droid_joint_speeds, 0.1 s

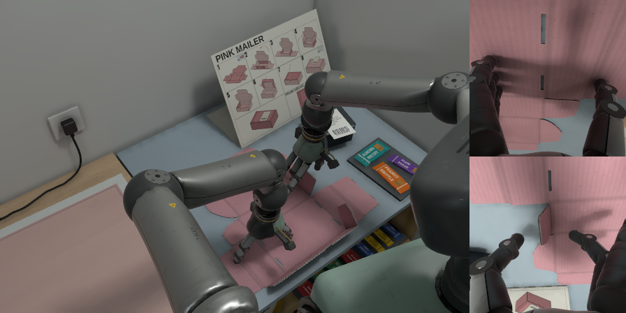R joints 90 17 -113 63 -69 10 30, 634 -156 74, 0 0 -100, -30 95 0, 62, tips 0 -43 145, 23 99 132, 0 37 147, -23 102 130. L joints 81 13 -109 89 -69 -13 91, 498 33 18, 8 1 -100, -26 97 -1, 126, tips 0 76 145, 23 -74 147, 0 -74 146, -23 -74 147. Torso joints 778. Base. Camera -78 323 1059, 63 -23 -74, -35 -94 0

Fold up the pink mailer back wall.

[-0.02, 0.00, 0.00, 0.00, 0.01, -0.01, 0.00, 0.58, 0.000, 0.000, 0.000, 0.000, -0.013, 0.011, 0.000, -0.069, -0.010, 0.000, -0.015, 0.011, 0.00, 0.00, 0.00, 0.00, 0.00, 0.00, 0.00, 0.00, 0.000, 0.000, 0.000, 0.000, 0.000, 0.000, 0.000, 0.000, 0.000, 0.000, 0.000, 0.000, 0.000, 0.000, 0.000, 0.00]
